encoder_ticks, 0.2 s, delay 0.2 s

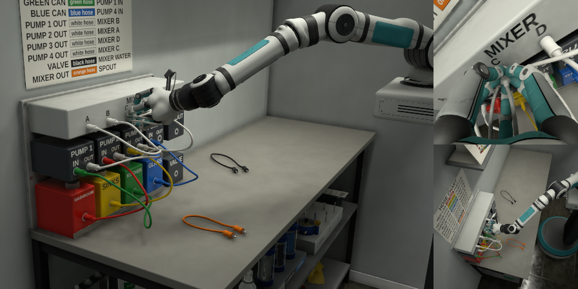R joints -50 71 49 -88 45 -68, 754 552 299, 92 0 -38, -38 1 -92, 12, tips 0 -12 146, 10 -3 146, 8 10 146, -9 14 147, -14 -4 147. Torso joints 878. Base. Camera -110 1666 641, 45 -84 -29, -88 -48 3
1478,2860,2606,1050,2562,1274,12,0,-12,146,10,-3,146,8,10,146,-9,14,147,-14,-4,147,878,0,0,2048

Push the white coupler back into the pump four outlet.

1462,2798,2701,1034,2574,1309,23,0,13,128,-23,7,117,-13,-18,117,13,-18,117,22,7,116,878,0,0,2049
